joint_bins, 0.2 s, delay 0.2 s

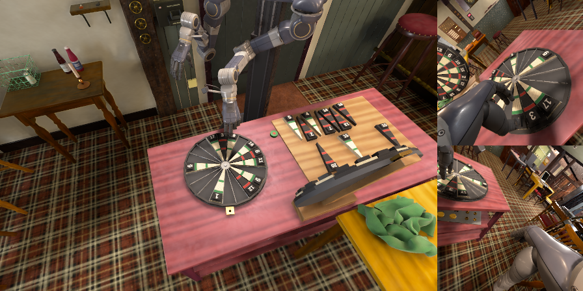R joints 91 21 -70 141 31 -107 4, 335 -267 184, 0 0 -100, 100 0 0, 96, tips 15 -12 123, 21 106 124, 4 106 125, -13 107 122, -28 104 102. L joints -75 55 78 91 -72 -67 30, 513 80 103, 0 0 -100, -81 -58 0, 36, tips 15 -21 125, 24 -73 125, 6 -72 125, -10 -41 64, -22 -40 58. Torso joints 601. Base. Camera 1085 384 887, -49 -31 -82, -50 87 -3

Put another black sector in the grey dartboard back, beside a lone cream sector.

128 128 128 128 128 128 128 255 128 128 128 128 128 128 128 128 128 128 128 128 128 128 128 129 128 128 129 129 128 126 97 128 128 128 128 128 128 128 128 128 128 128 128 128 128 128 128 128 128 128
